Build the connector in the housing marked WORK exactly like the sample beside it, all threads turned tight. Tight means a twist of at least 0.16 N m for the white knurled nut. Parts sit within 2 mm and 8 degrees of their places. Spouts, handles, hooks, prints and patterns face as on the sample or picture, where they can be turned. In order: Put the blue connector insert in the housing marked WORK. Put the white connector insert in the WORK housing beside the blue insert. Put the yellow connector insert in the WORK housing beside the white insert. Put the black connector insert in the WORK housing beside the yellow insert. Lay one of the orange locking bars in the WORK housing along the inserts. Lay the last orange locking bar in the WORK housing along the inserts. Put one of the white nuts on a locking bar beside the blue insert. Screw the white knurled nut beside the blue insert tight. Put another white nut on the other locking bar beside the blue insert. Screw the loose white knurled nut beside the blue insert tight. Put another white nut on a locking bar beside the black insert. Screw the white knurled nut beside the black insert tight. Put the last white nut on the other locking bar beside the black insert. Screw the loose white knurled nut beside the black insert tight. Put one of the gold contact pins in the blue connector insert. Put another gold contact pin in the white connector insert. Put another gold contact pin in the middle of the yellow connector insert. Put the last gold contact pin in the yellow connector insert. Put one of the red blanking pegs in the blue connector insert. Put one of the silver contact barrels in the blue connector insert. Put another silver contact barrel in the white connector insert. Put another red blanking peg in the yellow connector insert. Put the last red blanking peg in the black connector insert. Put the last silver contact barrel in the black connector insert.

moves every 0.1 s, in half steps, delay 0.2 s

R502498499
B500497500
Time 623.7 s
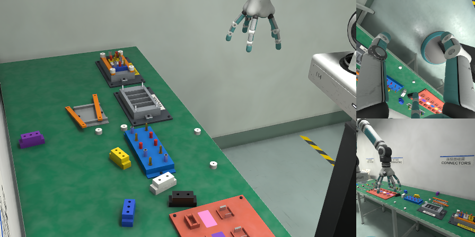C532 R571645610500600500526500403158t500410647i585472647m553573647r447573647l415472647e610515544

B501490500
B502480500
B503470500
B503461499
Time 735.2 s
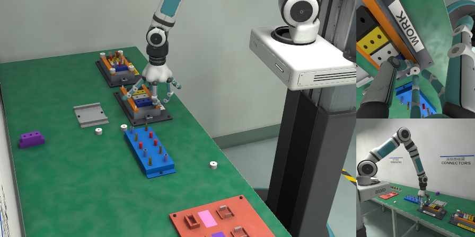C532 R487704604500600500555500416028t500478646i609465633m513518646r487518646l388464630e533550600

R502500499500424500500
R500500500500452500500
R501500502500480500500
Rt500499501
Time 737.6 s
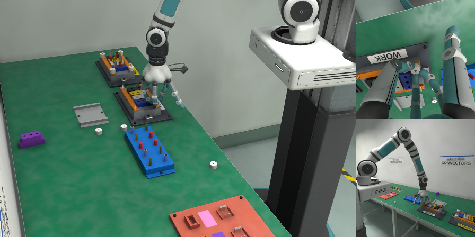C532 R487704604500600500424500435017t500484646i596469642m510513646r490514646l405469643e532550600

R503498500500604500500
R502498503500604500500
R504498502500602500500
R503498500500602500500
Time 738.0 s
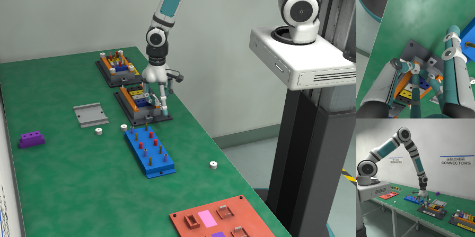C532 R487704604500600500400500508017t500484645i597468642m510513646r490514646l405469643e532550600

R503498500500604500500
R503498500500604500500
R503498500500604500500t500508496i503499498m493493495r503491495
R503498500500604500500
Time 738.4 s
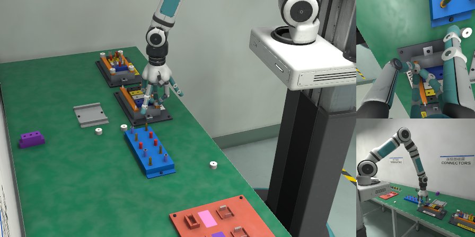C532 R487704604500600500436500577017t500484645i597468642m510513646r491514646l405469643e532550600

R504498502500604500500
R503498500500604500500
R503498500500604500500
R503498500500604500500
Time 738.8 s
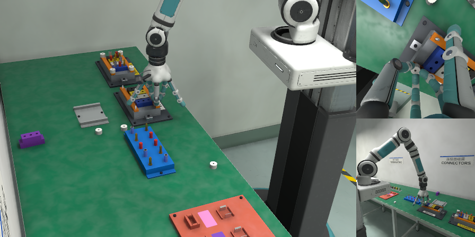C532 R487704604500600500509500600017t500483646i598468641m510513646r491514646l405469643e532550600

R503498500500604500500
R503498500500602500500
R503498500500598500500
R503498500500582500500
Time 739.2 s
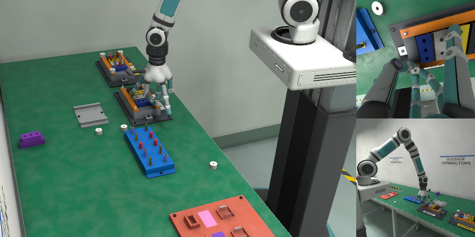C532 R487704604500600500577500563017t500483646i598468641m510513646r490513646l405469643e532550600

R503498500500560500500
R502498499500532500500
hold
hold
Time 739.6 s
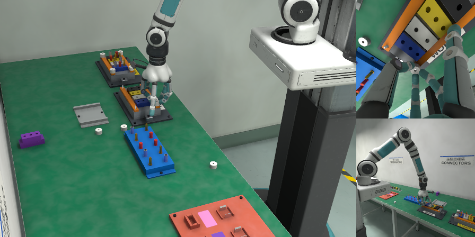C532 R487704604500600499599500514017t500483646i598468641m509513646r490513646l405469643e532550600

R503496500500496500500m495494496r503493497
R503496500500492500500t500504498i501500500m498497498r501497498l498499499
R502496499500490500500t500499500m501500500r500501500l499500500
R502496499500492500500m500501500
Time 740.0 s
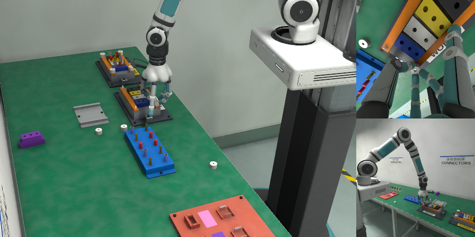C532 R487704604500600500599500514017t500483646i598468641m509513646r490513646l405469643e533550600

R503496500500490500500t500499500m500501500r500501500
R503498500500482500500i499500501m500501500r499501500
R501498502500460500500t500498500i502499499m502502500r498502500l496498497
R500498500500436500500t500497500m502503500
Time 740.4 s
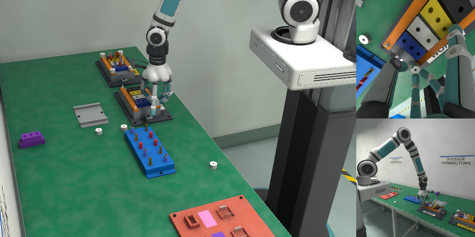C532 R487704604500600500598500522020t500481647i599468641m510514646r490514646l406470644e533550600

R503500500500416500500m502502500
R503500500500402500500i506498496r499501500l494498496
R501498502500398500500i509497493m501501500r499502501l490497493
R500498500500396500500i507498495l485495488
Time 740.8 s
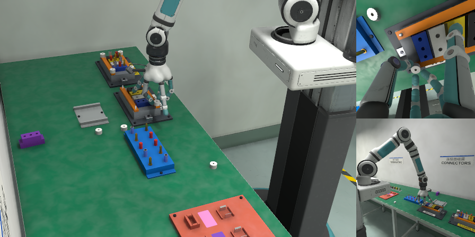C532 R488704604500600500573500568026t500478647i600467640m512517646r488516646l405469643e533550600

R501498502498396501500i506498495
R503498500498396501500i506498495l492497493
R503498500500398500500
R501498502500398500500l496499497
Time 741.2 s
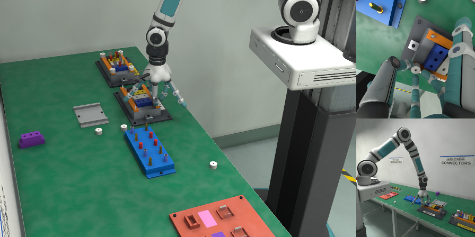C532 R487704604500600500503500600028t500478647i608465633m513518646r487518647l395466636e533550600

R501498502500396500500i503499497
R501500502500396500500l495499496
R502500499500396500500l496499496
R502498499500398500500l496499496
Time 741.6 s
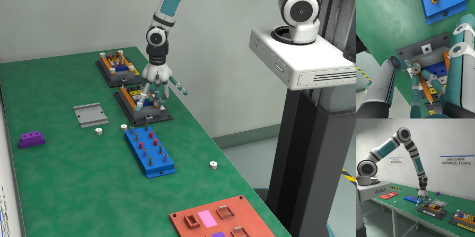C532 R487704604500600500431500572028t500478647i611464631m513518646r487518647l393465634e533550600

R501498502500398500500
R501498502500396500500
R501498502500396500500
R503498500500396500500
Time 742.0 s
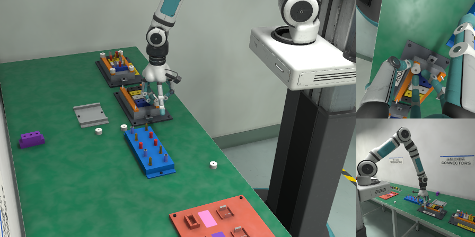C532 R487704604500600500400500502028t500478647i611464631m513518646r487518647l392465634e533550600

R503498500500398500500
R500498500500398500500
R500498500500396500500
R503500500500396500500
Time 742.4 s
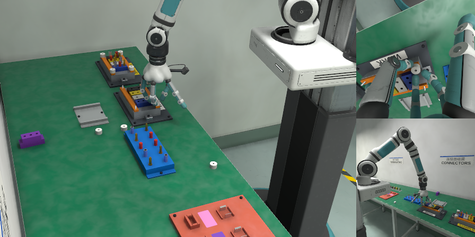C532 R487704604500600500428500431028t500478647i611464631m513518646r487518647l392465634e533550600

R503500500500396500500
R501498502500398500500
R501498502500398500500
R503498500500396500500
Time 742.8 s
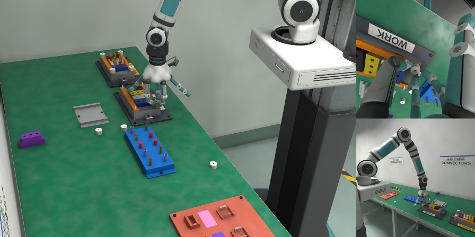C532 R487704604500600500499500400028t500478647i611464631m513518646r487518647l392465634e533550600

R503498500500396500500
R501498502500398500500
R501500502500408500500
R503500500500424500500
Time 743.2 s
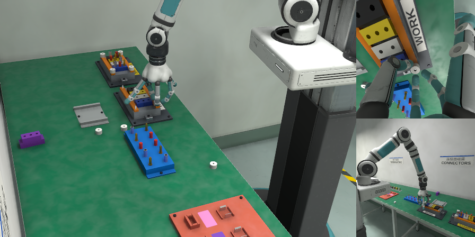C532 R487704604500600500570500429028t500478647i611464631m513518646r487518647l392465634e533550600

R502500499498452501500
R500500500498480501500
R501500502
Rt500499501
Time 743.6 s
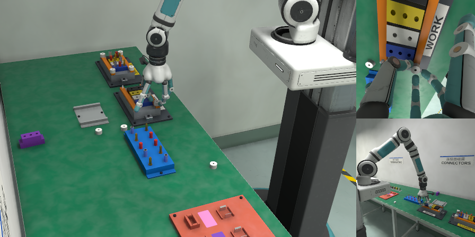C532 R487704604500600500595500469027t500479646i611464631m513518646r487518647l392465634e533550600

Rl495498496
R503500500500504500500t500503500m498497500r502497500
R503500500500506500500t500505500m497496500r503496500
R503500500500510500500r503496500
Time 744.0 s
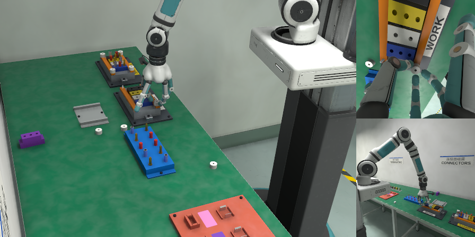C532 R487704604500600500595500469027t500479646i611464631m513518646r487518647l390464632e533550600

R503500500500518500500t500504500m497496500r503496500
R503500500500534500500t500501500m500499500r501499500
R503500500500556500500t500505497i501500499m498497498r502496497l501501501
R503500500500578500500t500509495i498501502m495495496r504493495l506502505
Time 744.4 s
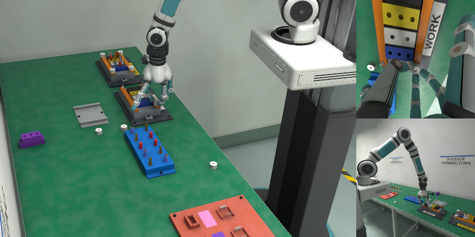C532 R487704604500600500591500458019t500482647i611464631m510514647r490514647l387463629e533550600

R501500502499594498500t500511494i494502505m494493495r505492495
R501498502499602498500i493502506l506502505
R503498500500604500500i493502506l506502505
R503498500500602500500i494502505l506502505
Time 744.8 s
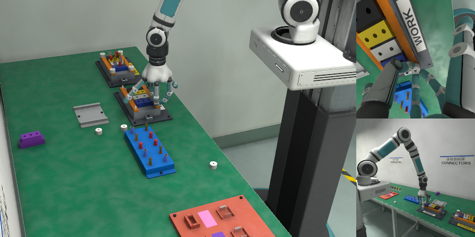C532 R487704604500600500550500413017t500484646i607465634m510513646r490514646l392465633e532550600

R503500500500602500500r505492495l506502504
R503500500500604500500l506502504
R503498500500604500500l507502504
R503498500500604500500l507502504
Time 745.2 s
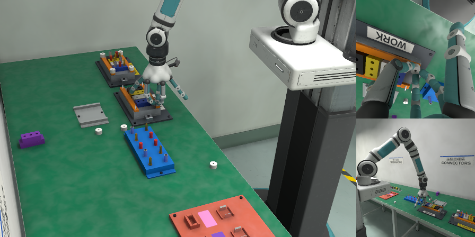C532 R487704604500600500474500404017t500484646i601467640m509513646r490514646l399467639e532550600

R503500500500604500500r505491495l507502504
R503500500500604500500l507502503
R503498500500604500500
R503498500500604500500
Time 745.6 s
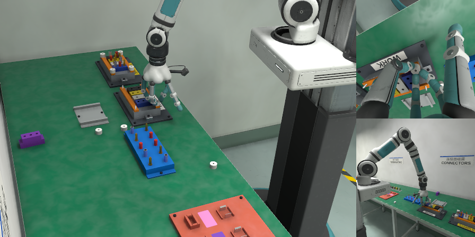C532 R487704604500600500413500451017t500484646i599468640m509514646r490514646l407470643e532550600

R503500500500604500500
R503500500500602500500
R503498500500602500500
R503498500498604501500
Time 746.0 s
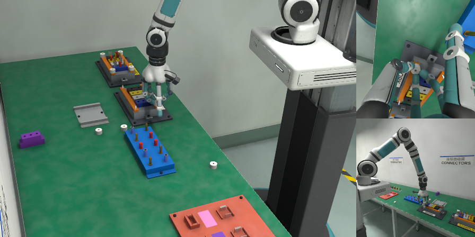C532 R487704604500600500404500528017t500484646i599468640m509514646r490514646l411471645e532550600

R503498500498604501500
R503498500500604500500
R503500500500604500500
R503500500500604500500
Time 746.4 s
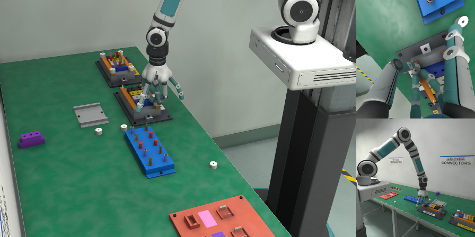C532 R487704604500600500452500588017t500484646i599468640m510514646r491514646l411471645e533550600

R503498500500604500500
R503498500500604500500
R503498500500604500500
R503498500500604500500
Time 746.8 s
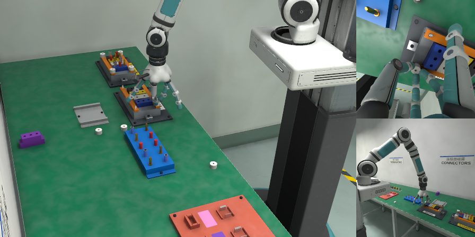C532 R487704604500600500529500596017t500484646i599468640m510513646r491514646l411471645e532550600

R503498500500604500500r503491496
R503500500500598500500
R503500500500582500500
R503498500500560500500
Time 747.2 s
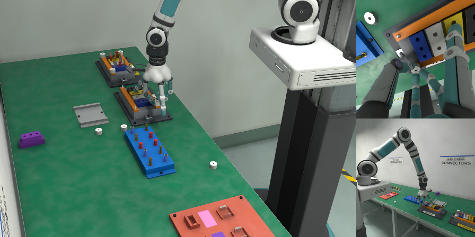C532 R487704604500600500588500547017t500484646i599468640m510513646r491513646l411471645e532550600

R503498500500530500500
R503500500500508500500
hold
hold
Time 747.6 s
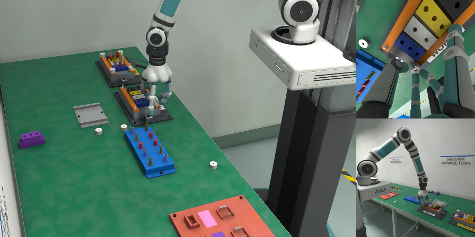C532 R487704604500600500599500513016t500484646i599468640m510513646r491513646l411471645e532550600

R503498500500496500500t500507497m496496497r502494497
R503496500500494500500t500502499i501500500m499499499r501499499
R503496500500492500500t500499500m501500500r500501500
R501498502500492500500m501501500r500501500
R501498502500488500500t500500499r499501500
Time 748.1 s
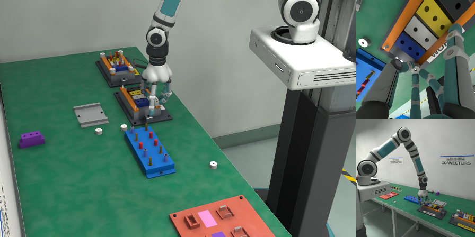C532 R487704604500600500599500515017t500483647i599468640m510513646r490513647l411471645e533550600

R501498502500482500500t500500499i499500501m501501500r499501500
R502498499500460500500t500497499i501500500m502503500r497504500l497499499
R502498499500436500500t500496500i501499499r498503500
R501498502500416500500t500497500
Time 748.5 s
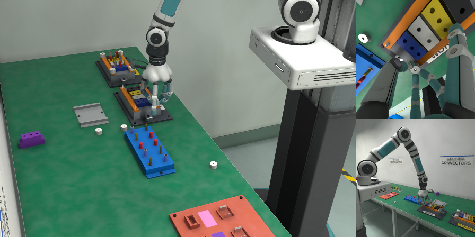C532 R487704604500600500597500525020t500481646i600468640m511514646r490514647l411471645e533550600

R501498502500404500500i505498496l489497494
R501498502500398500500i508498494m501501500r499501500l487496492
R501498502498396501500i514496489l487496492
R501498502498396501500l488496491
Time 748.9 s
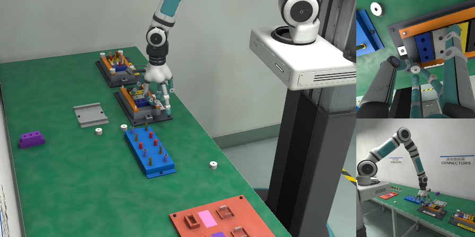C532 R487704604500600500566500575027t500478646i598468641m513517646r488517647l406469643e533550600

R503500500500396500500i508497493m500501501l491497493
R502500499500396500500i504499496l494498495
R500498500500398500500i502499498
R501498502500398500500i502499498
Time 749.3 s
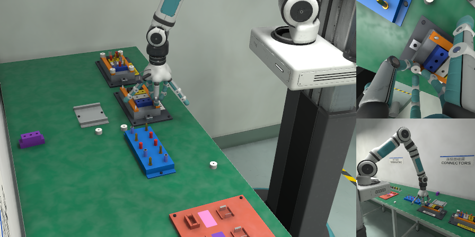C532 R488704604500600500492500600028t500478646i610464632m513517646r487518647l390464632e533550600

R503498500500396500500
R503498500500396500500
R501498502500398500500
R501500502500398500500
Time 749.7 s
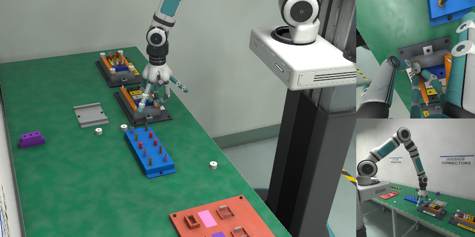C532 R488704604500600500424500565028t500478646i612463629m513518647r487518647l388463630e533550600

R501500502500396500500
R500498500500396500500
R502498499500398500500
R503498500500398500500
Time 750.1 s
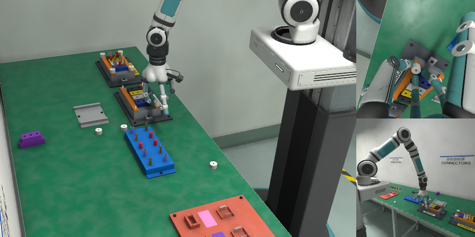C532 R487704604500600500400500492028t500478646i613463629m513518647r487517646l388463630e533550600

R503498500500396500500
R501498502500396500500
R501498502500396500500
R501500502500398500500
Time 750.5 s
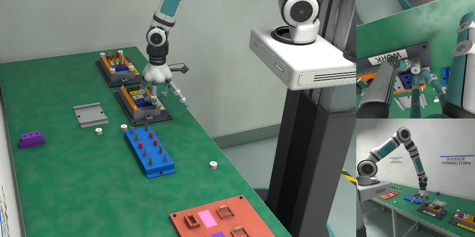C532 R487704604500600500435500424028t500478646i613463629m513518647r487518646l388463630e533550600

R503500500500398500500
R502498499500396500500
R502498499500396500500
R501498502500398500500
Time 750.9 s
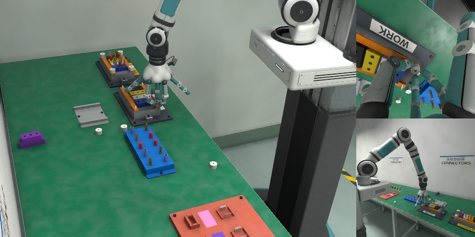C532 R487704604500600500508500400028t500478646i613463629m513518647r487518646l388463630e533550600

R501498502500398500500
R501500502500408500500
R503500500498424501500
R503500500498452501500
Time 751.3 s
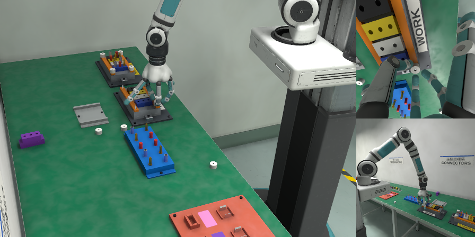C532 R487704604500600500576500435028t500478646i613463629m513518647r487518646l388463630e533550600

R501500502500480500500t500500501
hold
Rt500499501
Rt500499501m500499500
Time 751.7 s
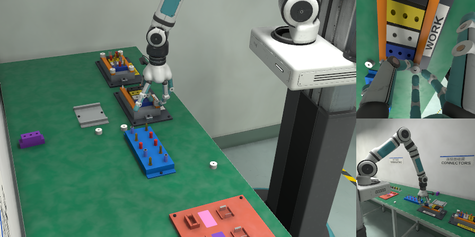C532 R487704604500600500595500469028t500479646i613463629m513518647r487518646l388463630e532550600

R503500500500504500500t500503501m497496500r502497500
R503500500500506500500t500504500r503496500
R503502500500512500500t500505500m496495500r503496500
R503502500500518500500t500505500m497495500r503496500
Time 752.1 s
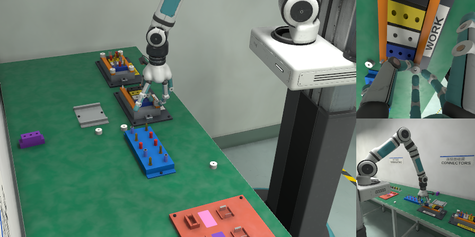C532 R487704604500600500595500469026t500480647i613463629m513517647r487517647l388463630e533550600

R503500500500532500500t500501500m499498499
R503500500500554500500t500506496i498501501m496495496r503495497l501500501
R503500500500574500500t500512492i495502504m492491493r506491493l504501503
R503500500500590500500t500516490i494502505m491489492r508488492l506502506
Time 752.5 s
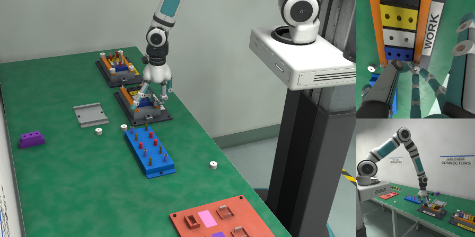C532 R487704604500600500589500455019t500483648i613463629m510514648r490514647l388463630e533550600

R503500500500598500500i494502505l506502505
R503500500500600500500i494502505m492489492l506502505
R503500500498592501500t500510495i494502505m494492495r505492495l506502505
R503500500498576501500t500505498i494502504m497495497r503495497l506502505
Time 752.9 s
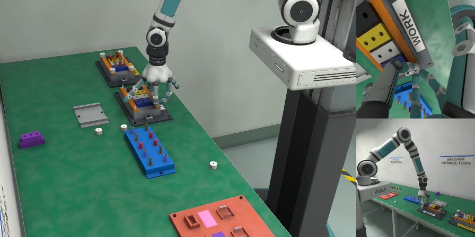C532 R487704604500600500544500410015t500485645i607465634m509513646r491513646l393465634e532550600

R501500502500552500500t500503499i495502503m498497498r501497498l502501501
R501500502499524498500i499500501l497499497
Ri502499498r502496498l495498496
R503500500500500500500i503499498l493498494
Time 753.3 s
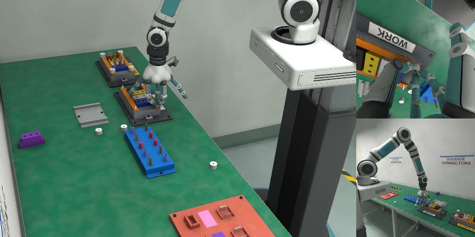C532 R487704604500600500488500401017t500484646i600468639m510513646r490514646l399467639e533550600

Ri503499498
Rt500505497r502495497
R501500502500514500500t500506497i501500500m497495497
R501500502500544500500i499501501r503495497l496499497
